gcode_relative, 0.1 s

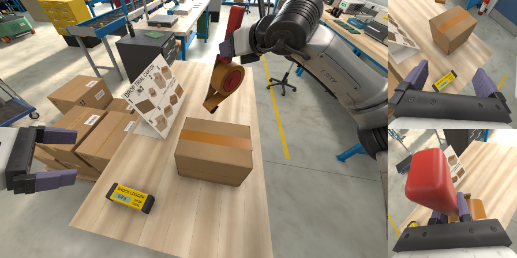R 646 -205 457, 80 34 -50, 34 -94 -8, 22. L 429 201 368, 22 -78 -58, -96 -27 0, 94. Base. Head -12 50. Camera 234 -17 625, 63 -13 -77, -21 -98 0

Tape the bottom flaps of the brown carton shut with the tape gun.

T1 G91 G1 X0.0 Y0.0 Z0.0 A0.0 B0.0 C0.0 S0.2
M100 (base) -6.4 -15.2 2.3
